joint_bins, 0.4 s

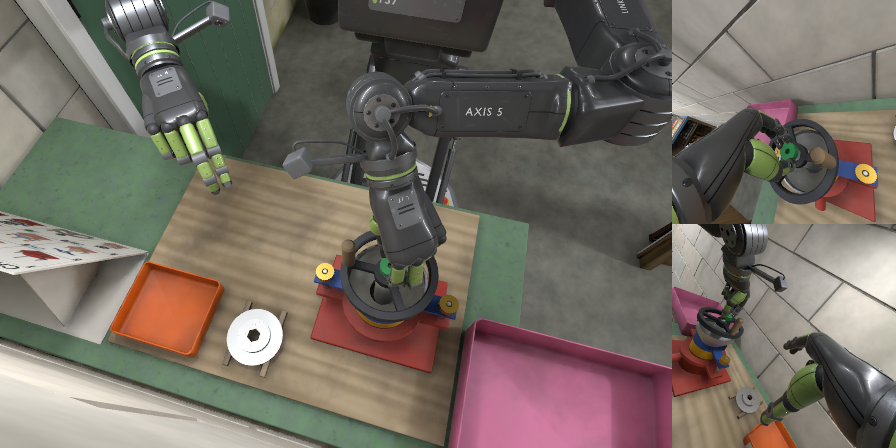R joints 52 71 -39 119 83 -40 4, 496 -208 303, 38 33 -86, 66 56 51, 96, tips 15 -12 123, 23 106 124, 6 106 125, -10 40 66, -21 39 60. L joints 95 16 -88 88 58 -105 104, 552 62 244, 1 1 -100, -79 -61 -1, 20, tips 14 -28 125, 24 -64 126, 6 -63 125, -10 -41 57, -21 -41 52. Torso joints 455. Base. Camera 778 65 787, -43 -15 -89, -27 96 -3

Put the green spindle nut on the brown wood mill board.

128 128 128 128 128 128 128 255 128 128 128 128 128 128 128 128 128 128 128 128 128 128 128 129 127 127 126 130 128 129 14 128 129 128 128 128 128 129 128 128 127 127 128 128 127 127 129 128 128 128
